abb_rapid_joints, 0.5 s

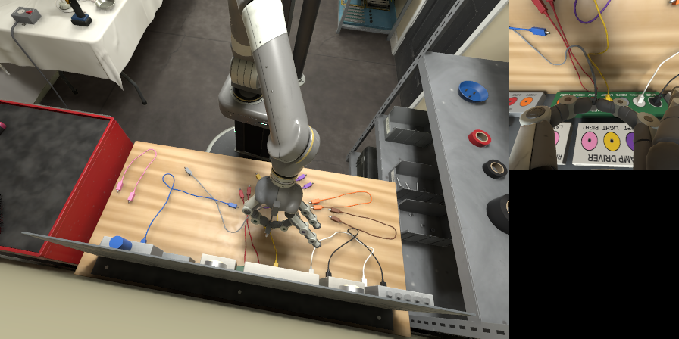R joints 2 11 33 110 -37 51 -62, 570 223 990, 37 1 -93, -6 100 -1, 6, tips 0 -16 157, 30 126 155, 0 13 159, -30 128 154. Torso joints 644. Base. Camera 760 216 1666, -45 -11 -89, -30 95 3
MoveAbsJ [1.5,10.7,33.1,110.3,-36.8,50.6,-61.7], vmax, fine, tool0;
g_MoveTo 6.2;
Set_thumb [0.0,-16.0,157.1];
Set_index [30.3,126.4,155.3];
Set_middle [0.0,13.5,159.1];
Set_ring [-30.3,127.5,154.2];
Set_torso [644.1];
Set_base [0.0,0.0,0.0];

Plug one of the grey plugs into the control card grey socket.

MoveAbsJ [-11.7,19.6,28.2,111.6,-56.6,36.2,-35.7], vmax, fine, tool0;
g_MoveTo 0.0;
Set_thumb [0.0,4.8,142.9];
Set_index [30.3,126.2,156.1];
Set_middle [0.0,-19.0,134.6];
Set_ring [-30.3,127.2,154.7];
